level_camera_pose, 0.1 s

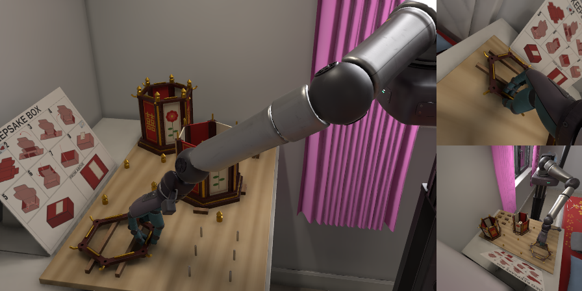R -170 658 743, 0 100 0, -99 0 16, 9, tips 15 33 124, 23 56 126, 6 57 125, -10 41 57, -21 38 54. Base. Camera 696, 0 48 88, 100 0 0
R457665436500600500401500516009t500500500i500500500m500500500r500500500l500500500 B500500500

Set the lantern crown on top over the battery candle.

R457664436500600500401500516000t502520493i498489496m499492496l500501500
